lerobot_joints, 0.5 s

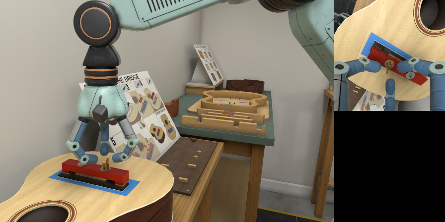R joints -24 25 76 -5 69 24, 499 221 135, 0 0 -100, 100 2 0, 32, tips 0 -25 133, 21 12 132, -19 14 133. Torso joints 154. Base. Camera 225 628 354, 33 -91 -24, -94 -35 2
{"j1.pos": -24.3, "j2.pos": 24.6, "j3.pos": 76.1, "j4.pos": -4.8, "j5.pos": 69.3, "j6.pos": 24.3, "grip.pos": 23, "thumb_x.pos": 0.0, "thumb_y.pos": -24.9, "thumb_z.pos": 132.7, "index_x.pos": 21.1, "index_y.pos": 11.6, "index_z.pos": 132.5, "middle_x.pos": -19.3, "middle_y.pos": 13.5, "middle_z.pos": 132.5, "t1.pos": 153.9, "forward.pos": 0.0, "left.pos": 0.0, "turn_left.pos": 0.0}

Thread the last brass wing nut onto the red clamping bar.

{"j1.pos": -22.4, "j2.pos": 22.2, "j3.pos": 77.3, "j4.pos": -4.4, "j5.pos": 70.3, "j6.pos": 20.9, "grip.pos": 20, "thumb_x.pos": 0.0, "thumb_y.pos": -23.6, "thumb_z.pos": 132.7, "index_x.pos": 20.2, "index_y.pos": 11.9, "index_z.pos": 132.5, "middle_x.pos": -20.8, "middle_y.pos": 11.3, "middle_z.pos": 132.5, "t1.pos": 153.9, "forward.pos": 0.2, "left.pos": 0.1, "turn_left.pos": 0.0}
